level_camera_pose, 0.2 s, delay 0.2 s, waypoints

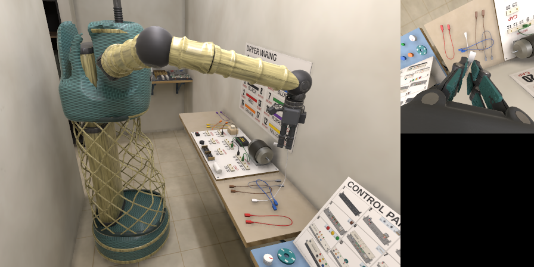R 338 445 839, 0 100 1, 38 0 92, 11. Base. Camera 1589, 2 45 90, 100 -3 0
R584611460500600501538500592011 B500500500

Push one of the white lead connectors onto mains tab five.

R585599459500600501572500569009
